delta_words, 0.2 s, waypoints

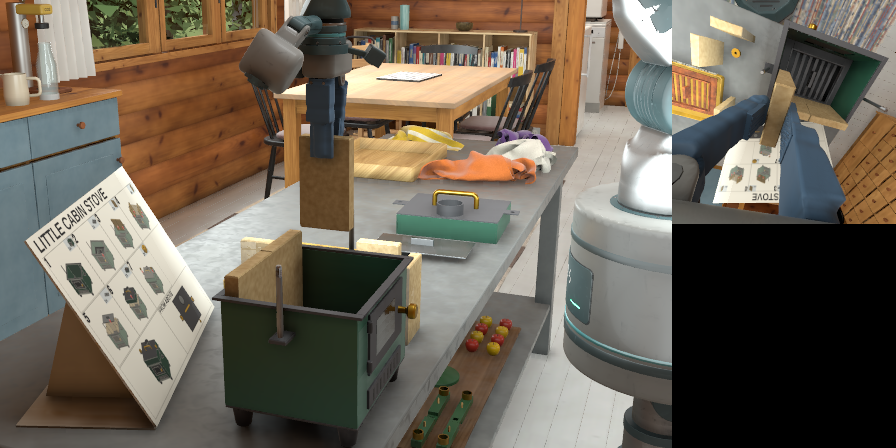R -19 242 1172, 0 100 0, -34 0 -94, 19. Base. Camera 590, 0 29 96, 100 0 0

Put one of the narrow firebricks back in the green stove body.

R down 15 tipaway 0 close 19 B500500500
